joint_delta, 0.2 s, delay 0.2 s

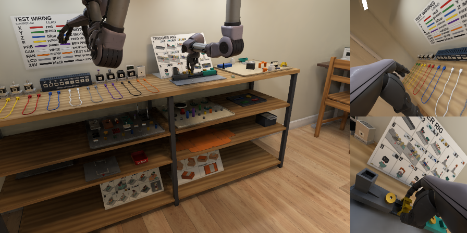R joints -4 2 96 -18 -59 30, 458 -336 910, 1 -5 -100, 91 -42 3, 21, tips 14 22 124, 23 70 125, 5 45 63, -12 43 56, -28 40 51. L joints 10 16 130 155 106 -143, 472 334 1141, 12 23 -97, -62 -74 -25, 96, tips 15 12 123, 26 -105 124, 5 -106 125, -16 -106 122, -40 -102 103. Torso joints 701. Base. Camera -711 622 1236, 75 -52 -39, -59 -81 -5

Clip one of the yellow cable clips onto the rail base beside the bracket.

R500500481496518507485t507528491i498471489m500500501r500499501l500500500 B500500500
